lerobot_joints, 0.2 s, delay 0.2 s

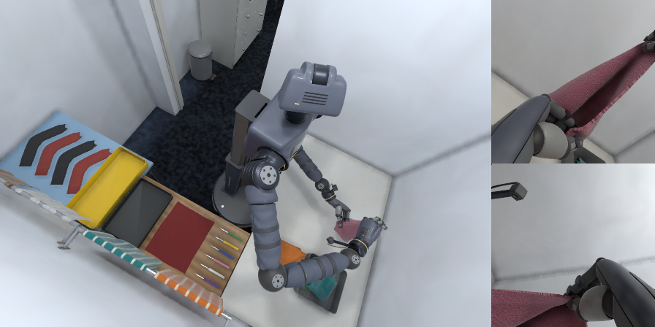R joints 65 47 -80 95 -13 29 36, 578 -37 1203, 62 64 -46, -42 76 50, 0, tips 12 44 124, 22 48 125, 2 52 127, -12 47 122, -27 49 109. L joints -5 -6 -21 89 37 -5 41, 535 -47 1015, 47 -87 -14, -88 -48 0, 0, tips 14 -39 125, 22 -54 126, 4 -50 127, -13 -47 122, -28 -49 110. Torso joints 891. Base. Camera 96 -499 2085, -12 37 -92, 82 56 12
{"right_j1.pos": 65.1, "right_j2.pos": 47.3, "right_j3.pos": -79.6, "right_j4.pos": 94.8, "right_j5.pos": -13.4, "right_j6.pos": 29.0, "right_j7.pos": 35.8, "right_grip.pos": 0, "right_thumb_x.pos": 11.8, "right_thumb_y.pos": 43.9, "right_thumb_z.pos": 123.6, "right_index_x.pos": 21.8, "right_index_y.pos": 48.2, "right_index_z.pos": 124.9, "right_middle_x.pos": 2.2, "right_middle_y.pos": 52.4, "right_middle_z.pos": 127.4, "right_ring_x.pos": -12.4, "right_ring_y.pos": 46.7, "right_ring_z.pos": 121.6, "right_little_x.pos": -27.5, "right_little_y.pos": 49.0, "right_little_z.pos": 109.4, "left_j1.pos": -4.6, "left_j2.pos": -5.6, "left_j3.pos": -20.8, "left_j4.pos": 89.5, "left_j5.pos": 37.1, "left_j6.pos": -4.8, "left_j7.pos": 41.0, "left_grip.pos": 0, "left_thumb_x.pos": 14.3, "left_thumb_y.pos": -38.9, "left_thumb_z.pos": 125.2, "left_index_x.pos": 21.9, "left_index_y.pos": -53.6, "left_index_z.pos": 126.2, "left_middle_x.pos": 3.7, "left_middle_y.pos": -50.0, "left_middle_z.pos": 126.6, "left_ring_x.pos": -12.6, "left_ring_y.pos": -47.3, "left_ring_z.pos": 121.7, "left_little_x.pos": -27.7, "left_little_y.pos": -49.1, "left_little_z.pos": 109.6, "t1.pos": 891.0, "forward.pos": 0.0, "left.pos": 0.0, "turn_left.pos": 0.0}

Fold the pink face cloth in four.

{"right_j1.pos": 65.1, "right_j2.pos": 47.3, "right_j3.pos": -79.7, "right_j4.pos": 94.8, "right_j5.pos": -13.4, "right_j6.pos": 29.1, "right_j7.pos": 35.8, "right_grip.pos": 0, "right_thumb_x.pos": 21.8, "right_thumb_y.pos": 87.0, "right_thumb_z.pos": 95.1, "right_index_x.pos": 18.0, "right_index_y.pos": 22.9, "right_index_z.pos": 111.1, "right_middle_x.pos": 5.8, "right_middle_y.pos": 34.0, "right_middle_z.pos": 116.9, "right_ring_x.pos": -12.4, "right_ring_y.pos": 46.6, "right_ring_z.pos": 121.6, "right_little_x.pos": -27.5, "right_little_y.pos": 48.9, "right_little_z.pos": 109.4, "left_j1.pos": -4.1, "left_j2.pos": -4.8, "left_j3.pos": -21.5, "left_j4.pos": 89.1, "left_j5.pos": 30.2, "left_j6.pos": -4.3, "left_j7.pos": 48.9, "left_grip.pos": 0, "left_thumb_x.pos": 22.4, "left_thumb_y.pos": -86.9, "left_thumb_z.pos": 94.8, "left_index_x.pos": 18.3, "left_index_y.pos": -26.3, "left_index_z.pos": 111.3, "left_middle_x.pos": 5.4, "left_middle_y.pos": -34.2, "left_middle_z.pos": 117.0, "left_ring_x.pos": -12.6, "left_ring_y.pos": -47.3, "left_ring_z.pos": 121.7, "left_little_x.pos": -27.6, "left_little_y.pos": -49.1, "left_little_z.pos": 109.6, "t1.pos": 891.5, "forward.pos": 0.1, "left.pos": 0.0, "turn_left.pos": 0.0}
